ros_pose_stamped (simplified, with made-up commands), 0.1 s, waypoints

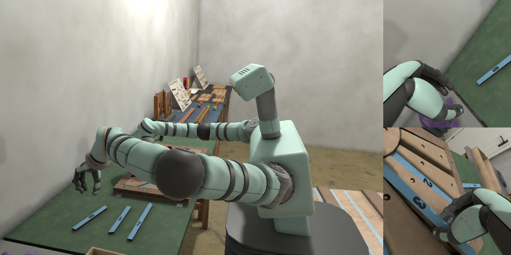R 594 -188 43, 13 7 -99, -51 86 -1, 13, tips 14 27 104, 18 52 105, 4 52 105. L 612 249 196, 0 1 -100, -98 18 0, 26, tips 13 -20 104, 18 -58 105, 3 -59 105. Base. Camera 184 867 638, 19 -93 -32, -98 -21 4
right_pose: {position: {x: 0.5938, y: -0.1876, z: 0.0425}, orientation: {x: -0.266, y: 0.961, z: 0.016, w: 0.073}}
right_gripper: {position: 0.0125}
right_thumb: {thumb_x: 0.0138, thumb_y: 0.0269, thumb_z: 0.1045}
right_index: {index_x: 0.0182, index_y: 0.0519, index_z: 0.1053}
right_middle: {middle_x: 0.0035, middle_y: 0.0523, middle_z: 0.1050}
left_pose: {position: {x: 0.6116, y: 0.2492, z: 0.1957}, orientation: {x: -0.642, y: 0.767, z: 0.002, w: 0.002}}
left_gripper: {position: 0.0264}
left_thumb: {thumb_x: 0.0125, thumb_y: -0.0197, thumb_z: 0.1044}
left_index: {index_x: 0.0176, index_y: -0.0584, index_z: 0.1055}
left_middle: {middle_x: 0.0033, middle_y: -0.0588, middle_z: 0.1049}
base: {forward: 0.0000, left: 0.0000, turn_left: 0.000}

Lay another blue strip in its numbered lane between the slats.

right_pose: {position: {x: 0.5906, y: -0.1900, z: 0.0356}, orientation: {x: -0.266, y: 0.961, z: 0.017, w: 0.072}}
right_gripper: {position: 0.0000}
right_thumb: {thumb_x: 0.0152, thumb_y: 0.0401, thumb_z: 0.1004}
right_index: {index_x: 0.0173, index_y: 0.0439, index_z: 0.1027}
right_middle: {middle_x: 0.0040, middle_y: 0.0480, middle_z: 0.1038}
left_pose: {position: {x: 0.6117, y: 0.2499, z: 0.1954}, orientation: {x: -0.636, y: 0.771, z: 0.002, w: 0.005}}
left_gripper: {position: 0.0269}
left_thumb: {thumb_x: 0.0122, thumb_y: -0.0192, thumb_z: 0.1044}
left_index: {index_x: 0.0176, index_y: -0.0591, index_z: 0.1051}
left_middle: {middle_x: 0.0033, middle_y: -0.0584, middle_z: 0.1048}
base: {forward: -0.0001, left: 0.0003, turn_left: 0.000}
